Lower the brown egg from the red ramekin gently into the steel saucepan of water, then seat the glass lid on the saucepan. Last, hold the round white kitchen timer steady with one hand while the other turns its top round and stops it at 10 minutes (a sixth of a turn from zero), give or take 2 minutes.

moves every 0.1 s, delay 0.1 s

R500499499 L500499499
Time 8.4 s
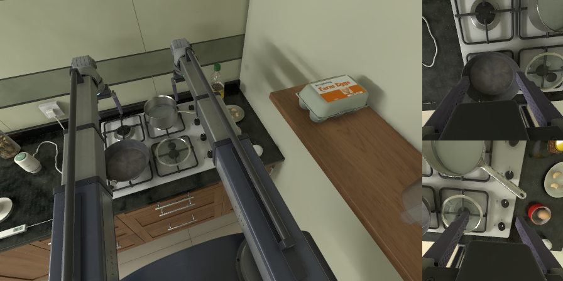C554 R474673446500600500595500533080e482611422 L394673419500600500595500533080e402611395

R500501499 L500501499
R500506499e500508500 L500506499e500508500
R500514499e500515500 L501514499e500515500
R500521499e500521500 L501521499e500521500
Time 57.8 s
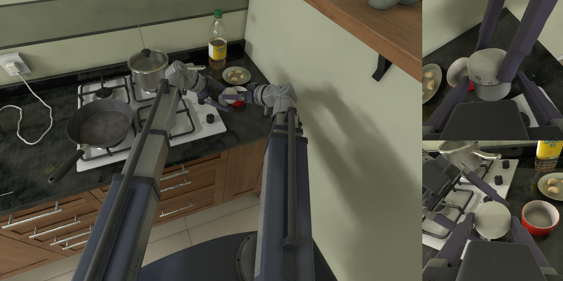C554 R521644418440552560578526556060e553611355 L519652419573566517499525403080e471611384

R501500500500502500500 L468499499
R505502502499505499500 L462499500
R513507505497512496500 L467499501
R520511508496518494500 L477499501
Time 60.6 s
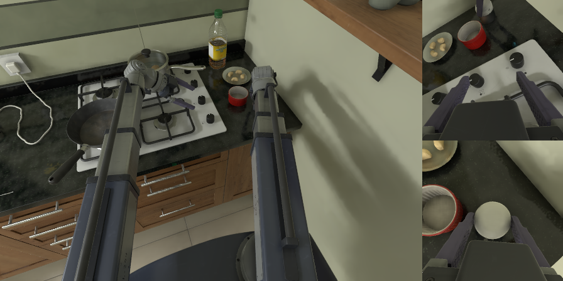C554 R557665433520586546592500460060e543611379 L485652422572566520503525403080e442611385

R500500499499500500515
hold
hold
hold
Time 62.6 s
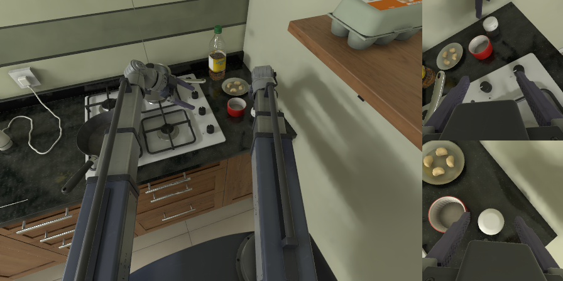C554 R557665433520587546592500460075e543611379 L485652422572566520503525403080e442611385

hold
hold
hold
hold
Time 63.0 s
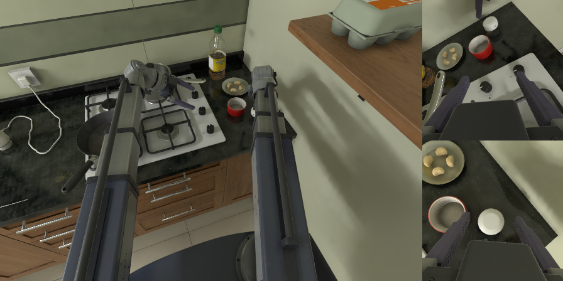C554 R557665433520587546592500460075e543611379 L485652422572566520503525403080e442611385

hold
hold
hold
hold
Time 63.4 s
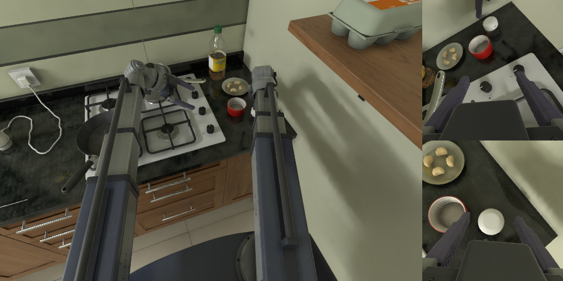C554 R557665433520587546592500460075e543611379 L485652422572566520503525403080e442611385

hold
hold
hold
hold
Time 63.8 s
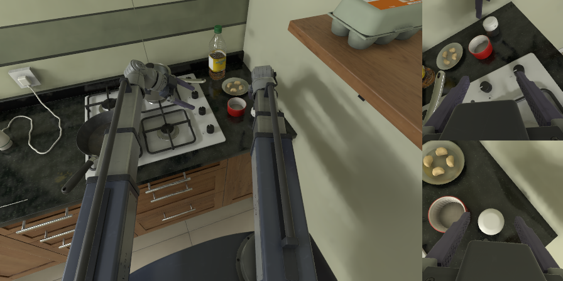C554 R557665433520587546592500460075e543611379 L485652422572566520503525403080e442611385

hold
hold
hold
hold
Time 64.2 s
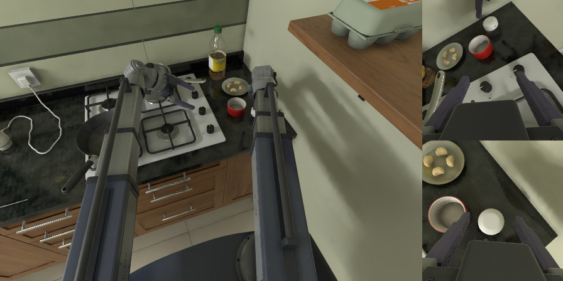C554 R557665433520587546592500460075e543611379 L485652422572566520503525403080e442611385

done
